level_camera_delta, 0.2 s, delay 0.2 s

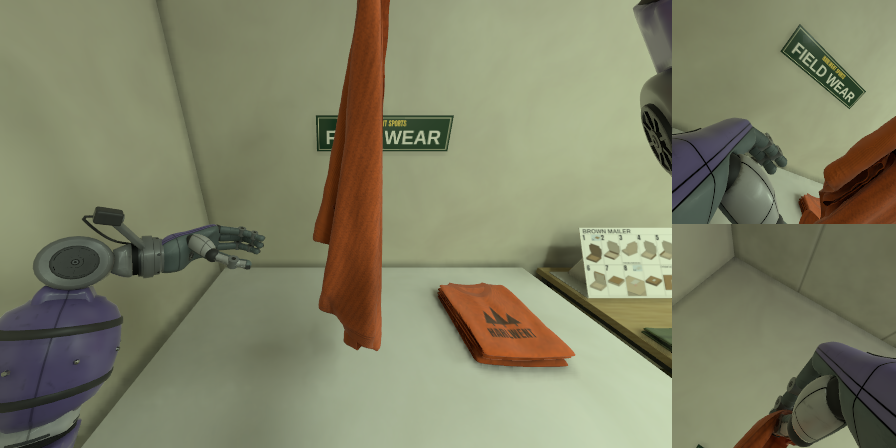R 63 -256 414, -15 47 87, -8 -88 46, 0, tips 14 39 125, 21 49 125, 5 48 126, -12 47 122. L -161 211 372, 95 31 5, 5 0 -100, 73, tips 15 -3 124, 21 -91 125, 4 -91 125, -13 -91 121. Base. Head 0 23. Camera 1466, 0 39 92, 100 0 0

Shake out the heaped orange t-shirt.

R500499500500500500500t506541477i497476487m501487493r500500500 L544552508502487481501t500500500m500499500r500500501 B500500500
